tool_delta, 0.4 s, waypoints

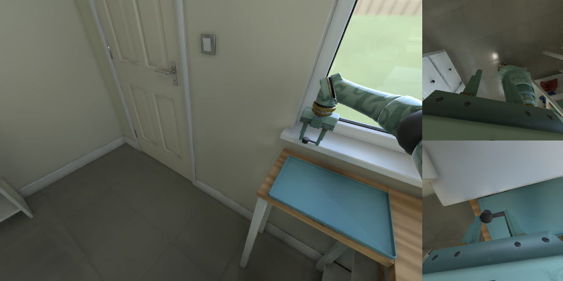R 388 411 551, 0 100 1, 80 0 -61, 49. L -496 327 34, -1 100 0, 91 1 40, 46. Base. Head -24 37. Camera 553, 0 60 80, 100 0 0

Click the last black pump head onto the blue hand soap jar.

R499507396500500551490 B500500500 E500500
